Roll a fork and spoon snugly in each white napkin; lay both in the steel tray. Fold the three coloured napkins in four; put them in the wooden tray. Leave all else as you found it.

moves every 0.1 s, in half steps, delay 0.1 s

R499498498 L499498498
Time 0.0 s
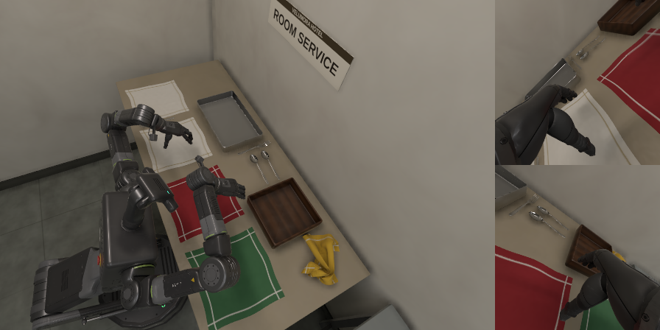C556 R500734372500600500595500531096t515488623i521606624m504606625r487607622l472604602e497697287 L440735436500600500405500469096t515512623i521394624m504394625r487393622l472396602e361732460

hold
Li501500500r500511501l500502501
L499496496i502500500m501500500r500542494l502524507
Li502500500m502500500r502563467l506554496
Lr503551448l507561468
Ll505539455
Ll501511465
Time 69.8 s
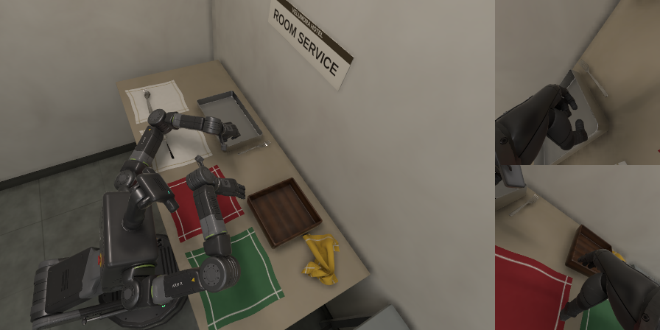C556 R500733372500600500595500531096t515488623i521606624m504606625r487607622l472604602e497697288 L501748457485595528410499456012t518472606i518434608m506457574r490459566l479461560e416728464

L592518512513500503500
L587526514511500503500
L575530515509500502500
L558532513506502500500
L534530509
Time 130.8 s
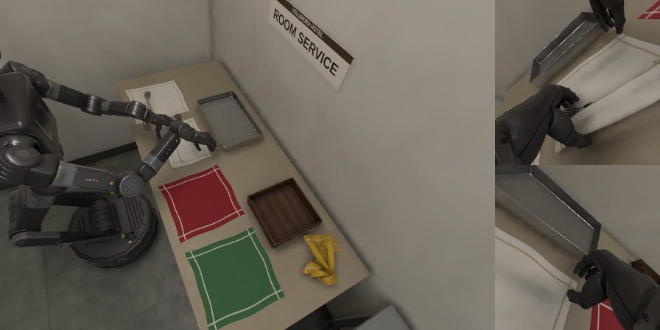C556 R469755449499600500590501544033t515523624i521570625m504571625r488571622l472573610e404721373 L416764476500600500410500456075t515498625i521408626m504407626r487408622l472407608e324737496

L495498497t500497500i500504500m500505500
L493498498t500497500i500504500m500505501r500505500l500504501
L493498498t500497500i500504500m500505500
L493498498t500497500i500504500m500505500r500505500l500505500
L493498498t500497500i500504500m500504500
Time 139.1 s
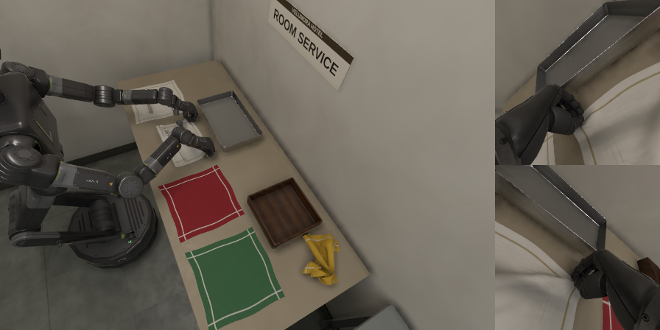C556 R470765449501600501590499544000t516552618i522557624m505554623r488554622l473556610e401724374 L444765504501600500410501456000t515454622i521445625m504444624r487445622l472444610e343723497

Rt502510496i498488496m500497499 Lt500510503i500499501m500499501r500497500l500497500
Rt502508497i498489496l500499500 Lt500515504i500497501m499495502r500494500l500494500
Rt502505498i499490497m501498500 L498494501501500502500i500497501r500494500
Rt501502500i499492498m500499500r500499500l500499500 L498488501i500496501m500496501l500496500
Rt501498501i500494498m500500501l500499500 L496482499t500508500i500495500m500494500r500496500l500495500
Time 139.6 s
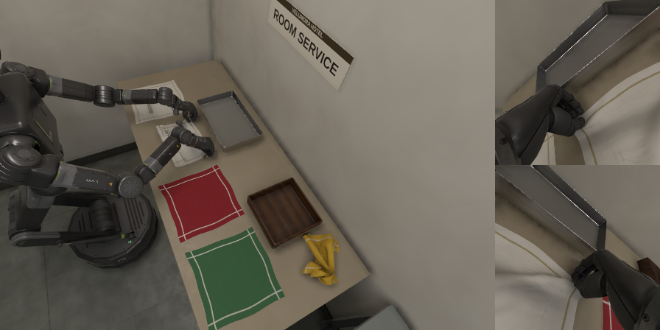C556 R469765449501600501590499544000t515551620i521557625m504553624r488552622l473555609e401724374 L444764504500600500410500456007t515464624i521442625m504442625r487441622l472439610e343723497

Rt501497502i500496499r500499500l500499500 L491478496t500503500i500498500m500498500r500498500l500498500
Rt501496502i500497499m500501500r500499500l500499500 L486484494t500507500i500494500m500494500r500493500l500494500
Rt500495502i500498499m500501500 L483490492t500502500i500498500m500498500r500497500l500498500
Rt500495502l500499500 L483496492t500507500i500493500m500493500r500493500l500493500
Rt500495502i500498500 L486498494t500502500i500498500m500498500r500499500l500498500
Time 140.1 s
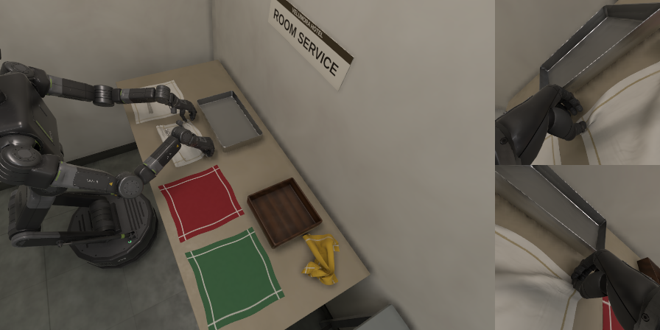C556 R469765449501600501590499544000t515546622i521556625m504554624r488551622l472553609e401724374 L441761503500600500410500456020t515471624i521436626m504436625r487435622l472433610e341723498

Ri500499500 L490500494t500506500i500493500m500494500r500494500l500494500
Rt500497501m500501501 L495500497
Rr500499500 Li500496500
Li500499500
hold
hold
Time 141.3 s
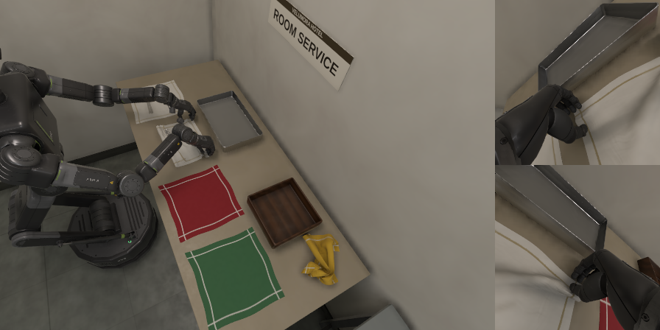C556 R469762449497600498590504544008t515536624i521558626m504558625r488557622l473557609e402723375 L439760502497600498410496457033t514477624i521429626m504429625r487428622l472427610e340724498

R484490494493500512500t500494500i500506500m500506500r500508500l500509500 L483490492493500512500
R482494495493500512500t500498500i500502500m500502500r500504500l500503500 L485494492493500512500
R482498495t500493500i500507500m500507500r500508500l500507500 L486502494
R486502494t500492500i500508500m500508500r500508500l500508500 L488508495
R490510494 L491516496
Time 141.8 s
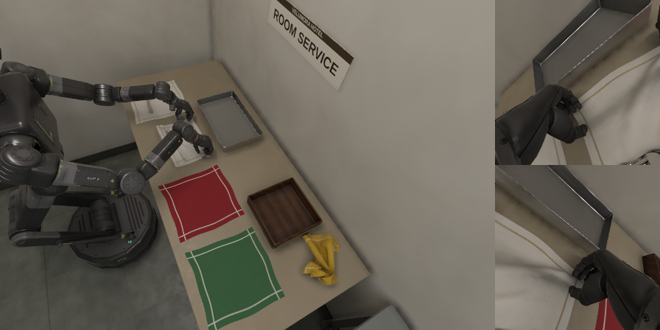C556 R465761447488599494589514543023t515528624i521566626m504566626r488566621l473568609e403721376 L435760500488599493411486457033t514477624i521429626m504429625r487428622l472427610e342722499

R495512497 L495516497
R498508499 L498512499
R498502499
hold
hold
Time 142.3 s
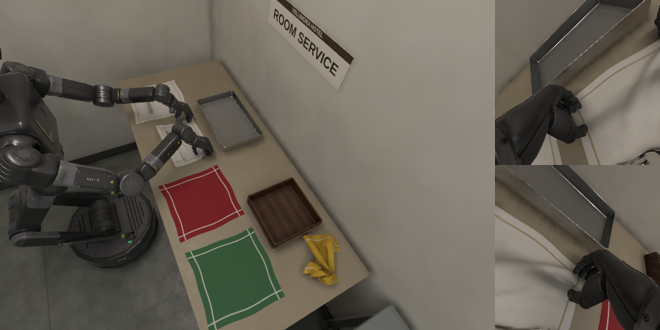C556 R464763447488599494589514543033t515523624i521571626m504571625r488572622l473574609e403722375 L435763499488599494411486457033t514477624i521429626m504429625r487428622l472427610e341724498

R502494499503500495500 L507496504503500495500
R504492501506500490500 L515494508506500490500
R507494502507500488500 L519496509507500488500
R505498503507500488500 L519498509507500488500
R502504501507500488500 L517504508507500488500
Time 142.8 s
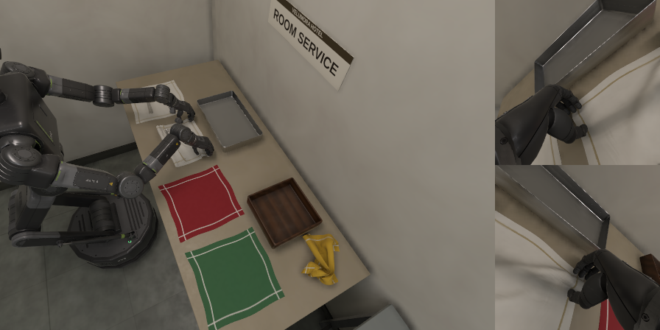C556 R465763447494600497590506544033t515523624i521571626m504571625r488572622l473574609e402724374 L438762501494600497410494457033t514477624i521429626m504429625r487428622l472427610e341724498

R500506500507500488500 L514508506507498488500
R499504498
hold
L500498500
hold
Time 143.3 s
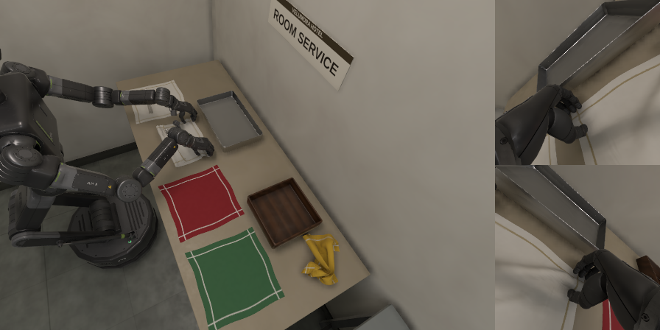C556 R466764448501600501590499544033t515523624i521571626m504571625r488572622l473574609e400726371 L441764503501600501410501456033t514477624i521429626m504429625r487428622l472427610e340725497

hold
R498498501
R498500501 L498500499
R498504501 L498504499
R498506499 L498506499
R498506499 L498506501
R499508498t501499500 L498508501t501501500
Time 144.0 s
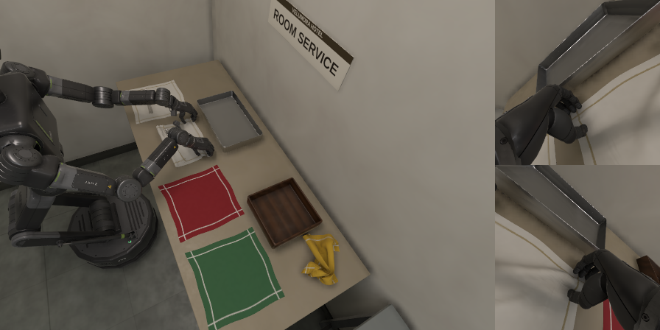C556 R466764448501600501590499544033t514523624i521571626m504571625r488572622l473574609e400726371 L441764503501600501410501456033t514477624i521429626m504429625r487428622l472427610e340725497

Rt501500500i500499500r500498500l500498500 Lt501499500i500501500r500503500l500502500
R498508499t501505500i500497500m500499500r500494500l500494500 Lt501494499i500503499m500502499r500506500l500506500
Rt501512498i499494499m500497499l500494500 L496508499500500500500t502488498i500506499m500503499r500506500
R495508497t502522494i499489497m500494498 Lt503477494i500511497m500506498
R495508497t503530489i499485495m500491497r500498500l500497500 L496508499t503470490i499515496m500508498
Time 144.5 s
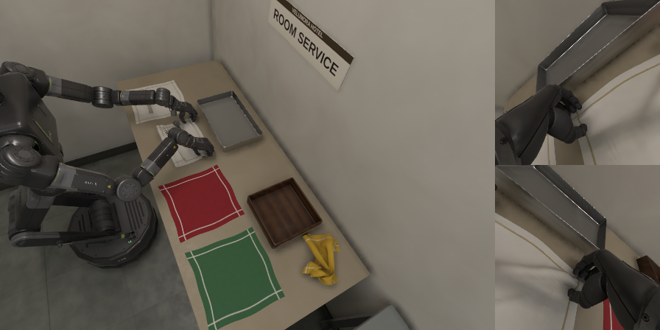C556 R466764448501600501590499544028t515526624i521568625m504570625r488567622l473569609e400726372 L441765503501600501410501456028t515474624i521432625m504431625r487433622l472432610e341725497

R495506497i500487496m500492498r500497500 L494506500i499513496m500507498r500502500l501502500
R495504497t502513495i500491498r500496500l500497500 L493504498i500509498m500506499r500503500l501503500
R495504495i500491498m500496500l500497500 L493504498t501490496i500509498m500505500r500505500l500504500
R495506495t501511496i500490497m500496500r500497500l500496500 L493506498t502490496i500510498l500504500
R495508495t501512495i499488496m500495499r500496500l500496500 L493508498t502489496i499511497m500503500r500504500l500504500
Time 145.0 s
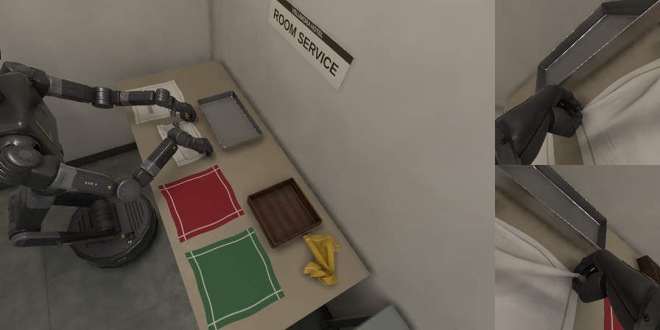C556 R466765448501600501590498544000t517547618i521559623m504561623r488562622l472565609e400727371 L441765502502600501410502456000t516452618i521441623m504441622r487437622l473435610e340726497

R493510498t501513495m500495499l500496500 Lt502488494i499512496m500504499r500504500l500504500
R493510498t502514494i499486496m500494499r500497500 L494510500t502488495l500504500
R495510495r500498500l500498500 L492510500t502487494i500514496r500503500
Rt502515493i500484495m501494498r500498500l500498500 L491510498t502486493i500515495m501503499
R493512496t502516492i500483494m501494497r500498500l500498500 Lt502485492m501504499r500502500l500502500
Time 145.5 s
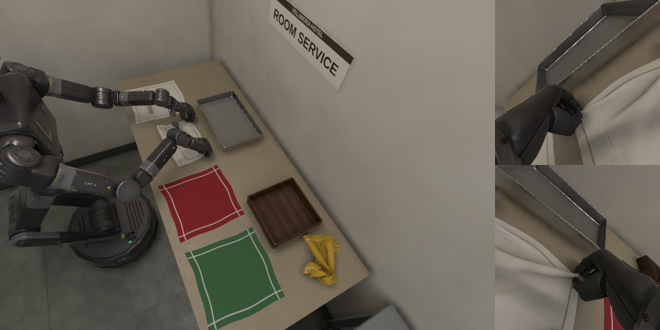C556 R465765448502600502590497544000t517547619i520560625m504558624r488558622l472559609e399727371 L441765502502600501410502456000t516452619i521441624m504444622r487443622l472441610e339726497

R492512494t502517492m500493498r500498500l500498500 L493512498t502484492i499515494r500502500
Rr500498500 Lm500504499
R495510495l500499500 L493510498i499516494m500505499
Rt502517491i498482493m501493497r500498500l500498500 Lr500501500l500501500
Lt502483491
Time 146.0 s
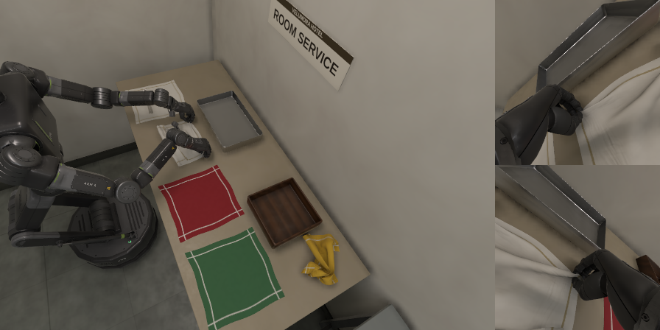C556 R465765447502600502590497544000t517548620i522560625m503557624r488555622l472557609e399728370 L440765502502600501410503456000t516452619i521441625m504445623r487446622l472443610e339726497

Li499517494m500505498r500501500l500501500
hold
Rt502517491i500481493 Lt502482491r500501500l500501500
Li497517493m500505498r500501500
R496506495 L493506498l500502500
R495494495496502501500t501518491 L491494498499500504500t502481490r500501500
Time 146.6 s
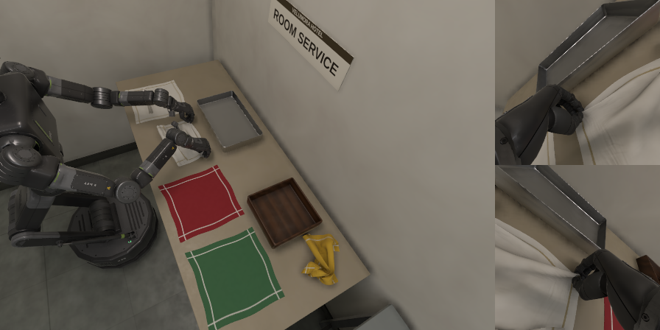C556 R465765447502600502590498544000t517548620i520560625m504554623r488553622l472555609e399728370 L440765502502600501410502456000t517452620i522442625m504447623r487447622l472445610e339726497

R490482494m500496498r500499500 L489480499i499518493
R486466495i500481493m500495498l500499500 L489464497
R481456491 L483452492m501505498
R476450488t501518490i500480492 L478444489501500498500t502481490r500501500
R472450487501500498500t501519490i499480492r500499500 L473442487503502497500i498519493
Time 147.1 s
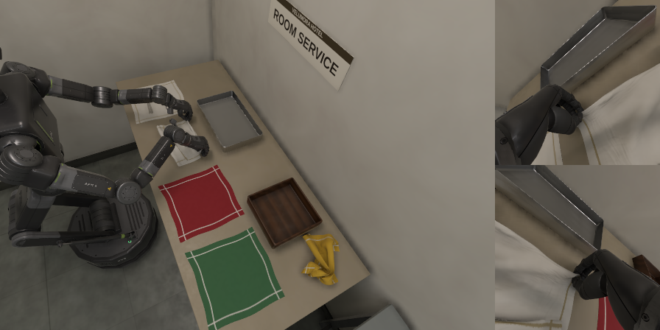C556 R462759446502600500590499543000t518548620i521560626m504553623r488552622l472554609e400727369 L438759501501600501410501456000t517452620i521442625m504447624r487448622l472447610e338726499

R467448484503500495500l500499500 L467444484503502497500
R462450481503500495500 L459446480501500496500t502480489i499519492l501501500
R457454479501500496500m500495498 L452448476501500496500i500520492m501506498r500501500
R450458476501500496500 L446452476503500495500
R446464476503500495500 L443458472503500495500
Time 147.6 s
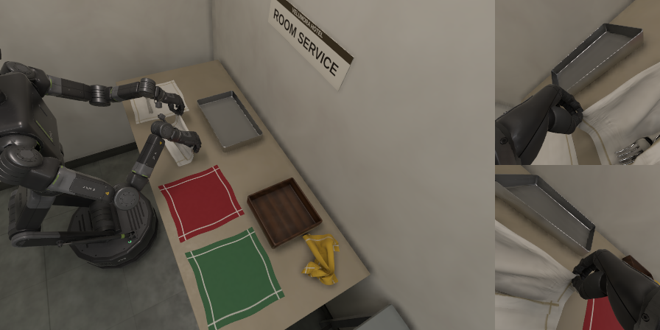C556 R454746442505600502590494543000t518549620i523558626m504553623r488551622l472553609e399729363 L429744496505600503410505457000t516452621i520442626m504447624r487449622l473447610e333727502

R445472474504500493500i497481492 L440468469504500493500t503479489m500506497
R445480474504500493500 L440476471504500493500e464514512
R448488475504500493500 L443484472504500493500l500501500
R455494479502500491500e485510467 L450492476504500493500r500501500
R469498486502498493500t502519490e489506474 L464498483503500495500
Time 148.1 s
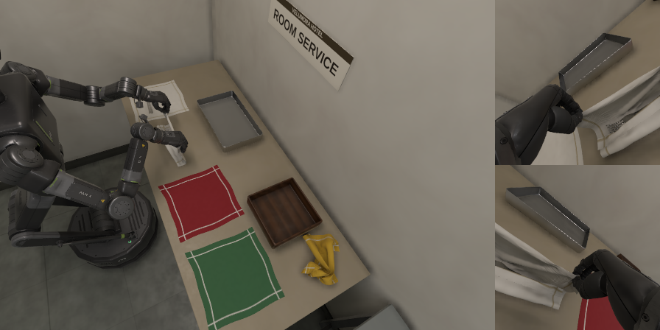C556 R440740435512599506589487543000t517549620i522559626m503553623r488551622l472553609e394733355 L414736489512599506411513457000t516451621i517442626m504447624r487450622l473448610e324731505

R485498492 L483498492
R495500497500500500500r500499500
Ri498480492
hold
Rl501499500
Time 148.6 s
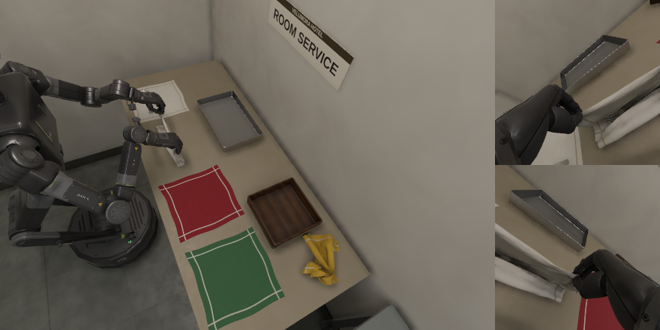C556 R436740433515599507589483543000t517549620i522559626m503553624r488551622l472553609e393734352 L409736487514599508411516457000t516451621i517442626m504447624r487451622l473449610e321733505

Rm501494498 L498498499
hold
hold
Rt502520489
hold
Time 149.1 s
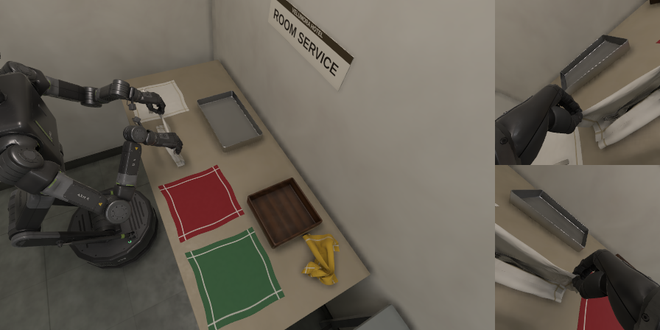C556 R436740433515599507589484543000t517549620i522559626m504553624r488551622l473552609e393734352 L409736487514599508411516457000t516451621i517442626m504447624r487451622l473449610e321733505

hold
R488498493501500498500 L486498494501500496500
R476498488505498495500r500499500 L471498485502500491500
R462500481506498492500 L454500477505500488500
R454502477506500490500 L445500474506500486500
R450508476507500488500 L438506471506500486500
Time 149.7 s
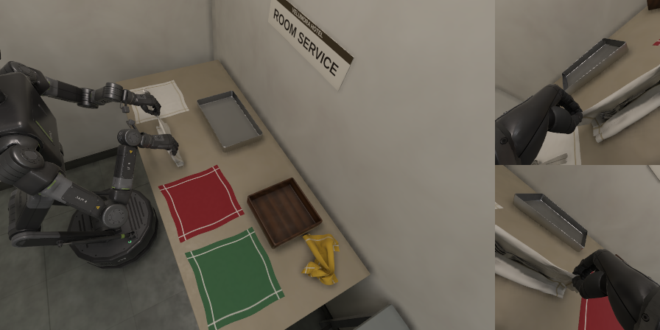C556 R431740431519598510588478543000t517549620i522559626m504553624r488550622l473552609e390736348 L403737484520597510412522457000t516451621i517442626m504447624r487451622l473449610e316735505

R450514476506500486500 L438514471505500488500
R449520474506500486500 L440524471505500488500
R454526477505500488500i498479492e460512453 L447530473507500488500e431514498
R459532480506500490500e461508457 L456538477506500490500
R469530486504500491500l500499500e465506462 L469538484504500493500
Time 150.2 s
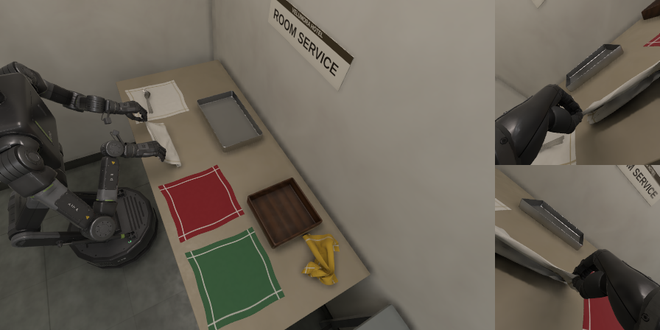C556 R418745425531594515584466541000t517549621i521558626m504552624r488550622l473552609e379740336 L388742477532594515416535459000t516452621i517442626m504447624r487451622l473449610e298740504

R483520492i499479491m501494497 L483526492503500495500
Rt503521489
hold
hold
hold
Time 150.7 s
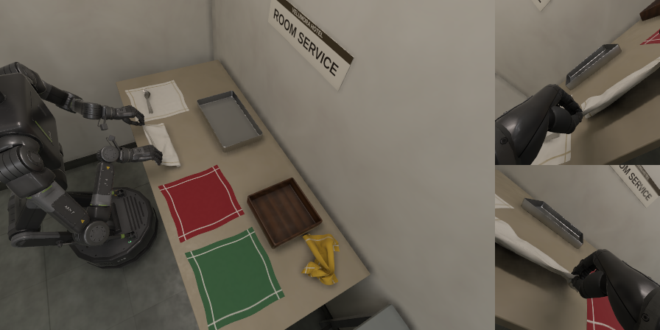C556 R415748423534593516583463541000t518549621i523558626m505552624r488550622l473551609e374741331 L385746475534592517417538460000t516452621i517442626m504447624r487451622l473449610e290741503

hold
hold
R502500501 L502500501
hold
R502500501
hold
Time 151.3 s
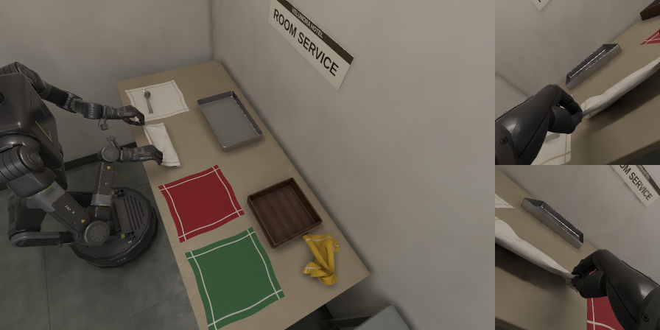C556 R416749424534593516583463541000t518549621i524558626m505552624r488550622l473551609e375741331 L386746475534592517417538459000t516452621i517442626m504447624r487451622l473449610e291741503

hold
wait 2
L500500500
hold
hold
R495506497499502502500 L495506497497500503500
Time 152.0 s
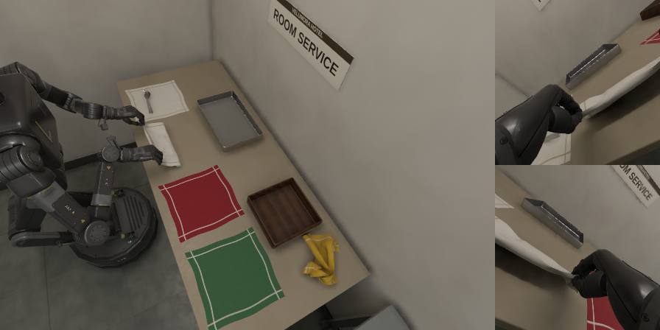C556 R416749424534593516583463541000t518549621i524558626m505552624r488550622l473551609e375741331 L385747475534592517417538459000t516452621i517442626m504447624r487451622l473449610e291741503

R490512494498502507500 L488514495496500507500
R483516492495500512500 L483520492495500512500
R480520489494500514500 L481524491492500517500
R478522489492500517500 L483526490490500517500
R479522491490500517500 L483526492492500517500
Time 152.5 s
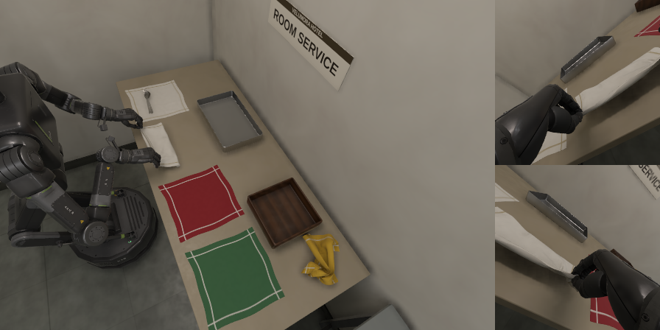C556 R412753422526596513586471542000t518549621i524558626m505552624r488550622l473551609e373741331 L381751473525596512414528458000t516451621i517441626m504447624r487451622l473449610e290741502

R481522493492500517500 L483526492494500516500
R485520492494500514500r500499500 L486522494494500514500
R490512494496500509500 L490514494494500510500
hold
R500500500
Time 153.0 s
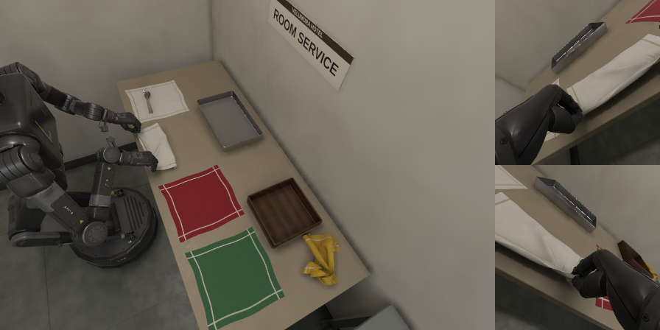C556 R407758419514599507589484543000t518549621i524558626m505552624r488549622l473551609e372742331 L377757471514599506411515457000t516451621i517441626m504447624r487451622l473449610e289742501

hold
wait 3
R502506501498500501500 L502508501
R504516501497500503500 L505518503501500502500
R505520503495500505500 L507522504499500504500
R505520503497500505500 L509520504499500504500
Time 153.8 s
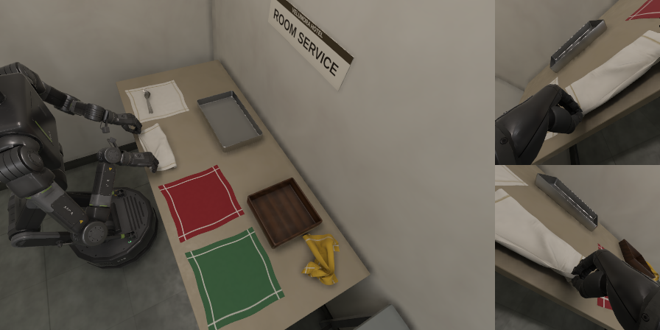C556 R407760419513599506589486543000t518549621i524558626m505552624r488549622l473551609e372742331 L378760472513599506411514456000t516451621i517441626m504447624r487451622l473449610e289742501

R505516503497500505500 L507516504499500504500
R502510501 L505512505497500505500
R502504501t500513494i496484494m500496498r500503500l499502500 Lt502487494i503517494m501504498r500498500l500498500
Rt498498500i497493497m500502500r500507500l500505500 Lt500501500i503508497m501498500r500493500l499493500
Rt498488503i498499499m500505501r500510500l500507500 Lt499512504i502501499m500495501r500493500l500493500
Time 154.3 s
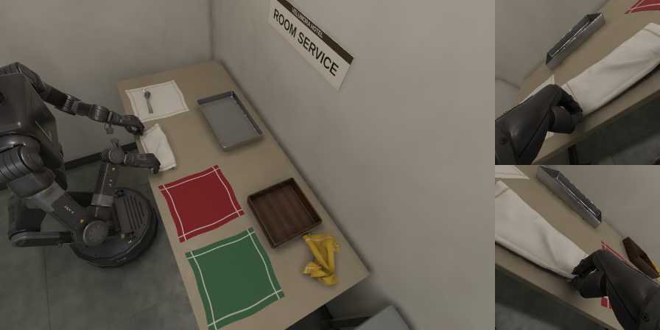C556 R408763420510599504589489543000t517549621i522558627m504552624r488550621l472552609e372742332 L379763472510599505411511456000t517451621i520441626m504447625r487450622l473448610e289742501

Rt498485504i499500499m500506501 Lt497514504m500494501r500493500
Rt498486504m500505501l500505500 Lt498514503i500500499l500496500
Rt499493501i500502499r500502500l500504500 Lt500506501i501498500m500498500r500497500l500496500
Rt500496500i500503500m500503500r500503500l500505500 Lt500504500i501496500m500497500r500496500l500495500
R499498498t501500499i500502500m500501499r500502500l500503500 L499500498t501501499i500497500
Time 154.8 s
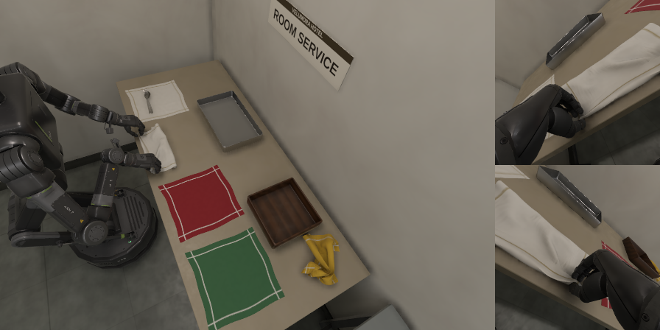C556 R408763420510599504589489543011t514533625i521559625m504560626r488559621l473561609e372742332 L379763472510599505411511456010t515467625i521442625m504441625r487441622l472439610e289742501

R498496499t500497500i500505501m500504500r500505500l500505500 L499498498t500504500i500495500m500495500r500495500l500495500
R498494499t500498500i500503500m500502500r500503500l500503500 L498494499t500502500i500498500m500498500r500498500l500498500
R498490501t500494500i500506500m500506500r500506500l500506500 L498488501t500506500i500494500m500494500r500494500l500495500
R500482500t500498500i500502500m500502500r500501500l500502500 L498482501t500502500i500497500m500497500r500497500l500498500
R502472501499500502500t500494500i500506500m500507500r500506500l500506500e520494511 L502472499501500502500t500506500i500493500m500493500r500493500l500493500e519496507
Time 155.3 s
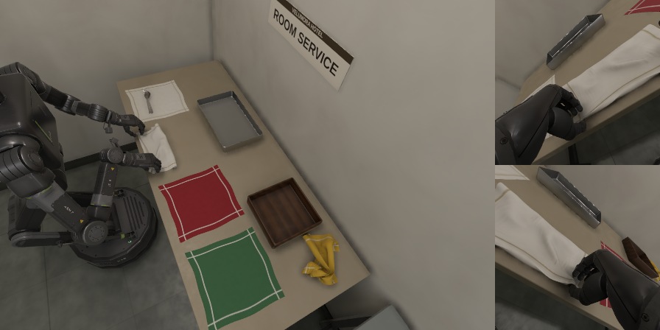C556 R407761420510599504589489543021t515529624i521565625m504565625r488566622l473568609e372742332 L378761472510599505411511456021t515471624i521435625m504435625r487435622l472433610e289742501

R503466503499500504500t500495500i500505500 L504466501499502502500
R502476501 L504474501499502502500t500504500
R502492499499500502500
R502498499
hold
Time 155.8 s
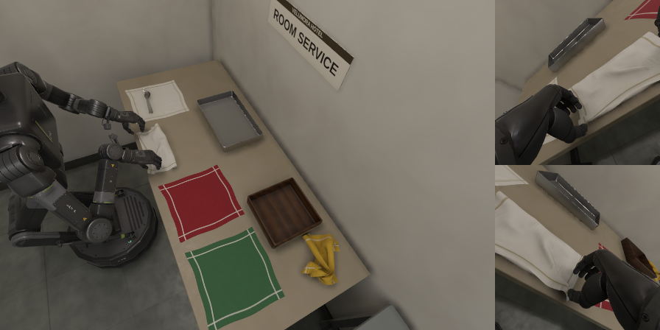C556 R408756420508600503590492543032t515524624i521570625m504570625r488571622l472572609e376741335 L379756472508600504410509457032t515476624i521430625m504430625r487429622l472427610e293742502

R501498502t500497500i500502500m500502500r500503500l500503500 L502498501t500503500i500498500m500498500r500498500l500498500
R503494503502500501500t500492500i500508500m500508500r500508500l500508500 L507494502498498501500t500508500i500492500m500492500r500492500l500492500
R506488507503500503500t500487500i500513500m500513500r500512500l500513500 L511486503496500499500t500514500i500487500m500487500r500488500l500487500
R511480511505500505500t500486500i500514500m500514500r500513500l500514500 L519482503492500500500t500515500i500486500m500486500r500487500l500486499
R517478516506500507500r500510500 L528480503490500501500r500490500
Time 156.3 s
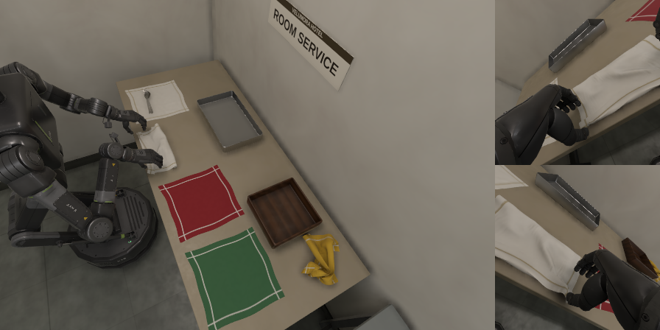C556 R409755421506600505590492543052t515514624i521580626m504580625r487580622l472583610e376741336 L380754472509600502410509457052t515486624i521420625m504420625r487420622l472416610e295742502

R520478521507498509500 L538480502489500499500
R526480526508498508500 L542480503489500499500
R529484529508500508500 L547484504487500499500
R529488529509500510500 L549488505487500499500
R529490531509500510500 L549492505487500497500
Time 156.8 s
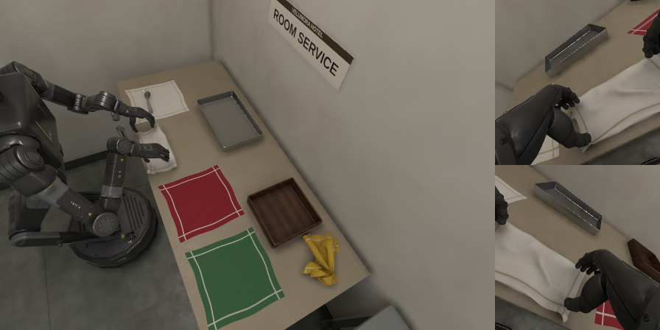C556 R414750427499599512590496543065t514507624i521587626m504587625r487588622l472590609e381741342 L391750473509599492410504456066t515494624i521413625m504413625r487412622l472410609e304741501

R529492529510500508500 L547494504487500497500
R526494528508500508500 L542496501487500499500
R520498521506500507500 L536496503491500498500
R517498516505500505500 L527498501493500498500
R511498511505500503500 L519498501496500499500
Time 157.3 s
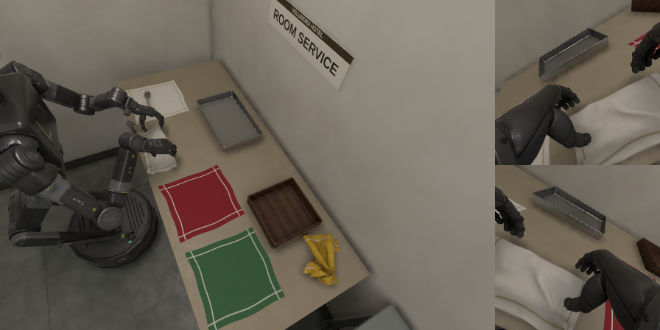C556 R421749435491598519590500544065t514507624i521587626m504587625r487588622l472590609e384740348 L402749473510598482410500456066t515494624i521413625m504413625r487412622l472410609e311740499

hold
R501498502
hold
hold
hold
hold
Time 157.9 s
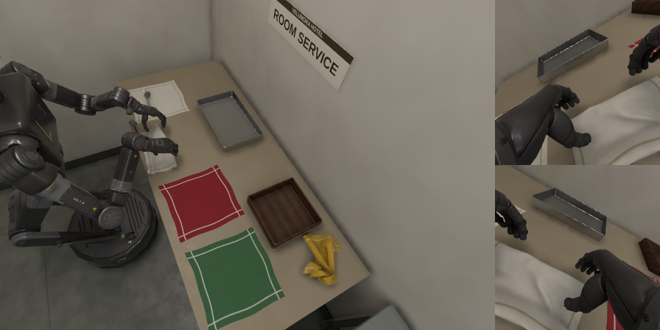C556 R422749436490597520590500544065t514507624i521587626m504587625r487588622l472590609e384740349 L404749473510598480410500456066t515494624i521413625m504413625r487412622l472410609e313740498

R498498499
R496498499
hold
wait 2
L494496508t501497500i500502500m500501500r500503500l500503500
L489494520t501491500i500505500m500502500
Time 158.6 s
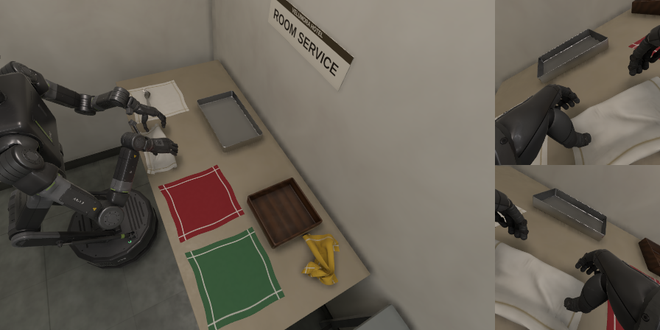C556 R422749436490597520590500544065t514507624i521587626m504587625r487588622l472590609e384740349 L404749473510598480410500456066t515494624i521413625m504413625r487412622l472410609e313740498

R496498507 L484490531t500497500i500502500m500501500
R493496519498500499500 L480488539t500491500i500505500m500503500
R488496530495500497500 L475486546t500502500i500499500m500501500e470486535
R485496537493500496500 L473486553
R483500544493500496500 L472486557
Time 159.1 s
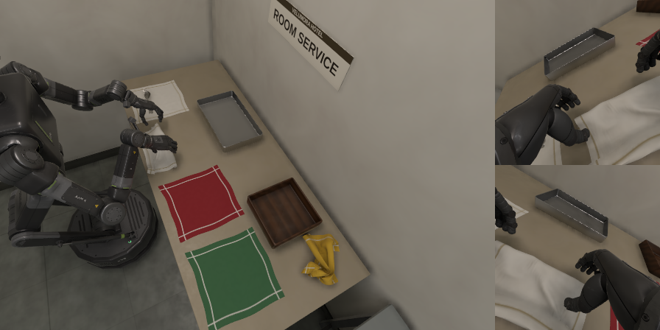C556 R420748440491598518590500544065t514507624i521587626m504587625r487588622l472590609e385740353 L399746483510598480410500456056t515487625i521417625m504416625r487415622l472413609e308738504

R481500551492500494500 L470486556
R479504551492500494500e508494552 L471488554
R479506551492500494500e517486545 L472490555498500501500
R482514548491500496500e521482538 L472492555
R485522544491500496500e510486537 L471492554
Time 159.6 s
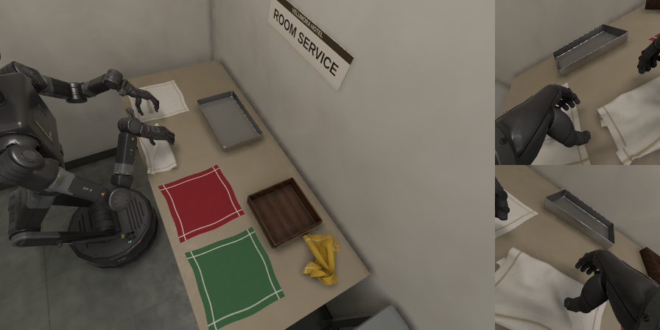C556 R415750453496599510590499544065t515507624i521587626m504587625r487588622l472590609e387739366 L392744498510597479410500456059t515490624i521416625m504415625r487415622l472413609e298734512

R487534535493500496500e496498530 L476494548
R490542524493500496500 L480496539
R493544512493500496500 L485496529
R497536505495500495500 L489496520
R498528501497500497500 L494498510
